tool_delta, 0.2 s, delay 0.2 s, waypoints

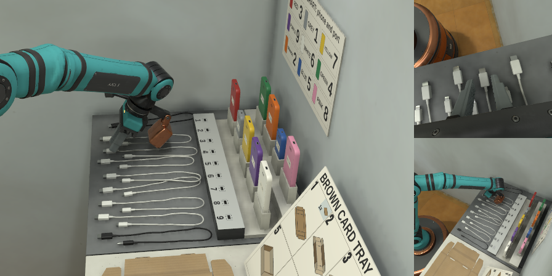R -226 946 1362, -50 86 -6, -13 0 99, 29. Base. Camera 976, 2 56 83, 100 -3 0

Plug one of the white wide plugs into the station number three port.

R499501513500500500500 B500500500
